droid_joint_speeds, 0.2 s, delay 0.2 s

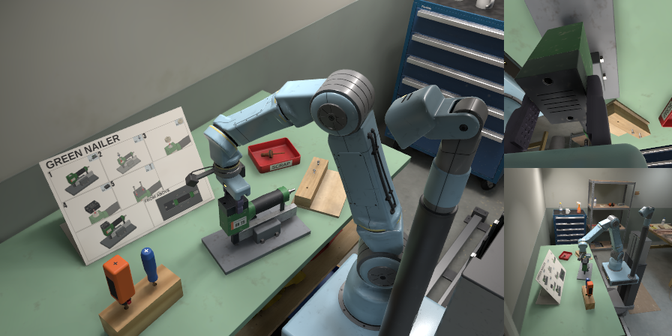R joints -28 15 -16 116 -10 59 99, 455 101 176, -2 0 -100, 96 -28 -1, 46. Torso joints 474. Base. Camera -189 726 1016, 52 -57 -64, -74 -67 0

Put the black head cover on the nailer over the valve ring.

[0.00, 0.01, 0.00, 0.01, 0.01, -0.03, 0.01, 0.16, 0.000, 0.000, 0.000, 0.00]
